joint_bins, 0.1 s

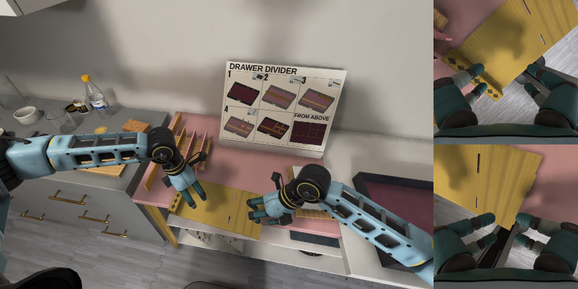R joints 34 45 -59 118 -115 79 -42, 358 -82 45, -7 35 -93, 18 -92 -36, 27, tips 19 -22 109, 19 21 109, -19 21 109, -19 -22 109. L joints 71 56 -92 119 -100 68 -73, 385 135 76, -3 -25 -97, -71 -67 20, 65, tips 19 40 125, 19 -41 125, -19 -41 125, -19 41 125. Torso joints 741. Base. Head 10 49. Camera 130 14 618, 65 11 -75, 17 -99 0

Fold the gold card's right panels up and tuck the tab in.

126 127 126 126 126 125 127 61 128 128 128 128 128 128 128 128 128 128 128 128 124 121 128 119 138 131 122 150 128 128 128 128 128 128 128 128 128 128 128 128 128 128 128 128 128 128
